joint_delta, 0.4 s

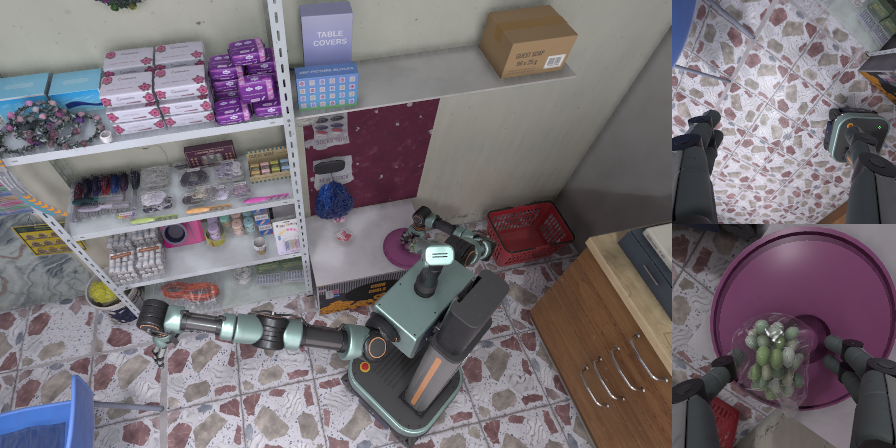R joints -13 47 94 50 -80 -9, 358 -462 423, -1 7 -100, 98 20 0, 85, tips 0 -52 146, 12 50 147, -12 51 147. L joints -49 139 13 153 -108 47, 479 657 975, 0 0 -100, 0 -100 0, 126, tips 0 75 145, 12 -74 147, -12 -74 147. Torso joints 403. Camera -185 638 2286, 40 -40 -82, -71 -70 0

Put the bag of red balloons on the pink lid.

R536511590479427457541t500477499i500523500m500523500 L493501490504496497500
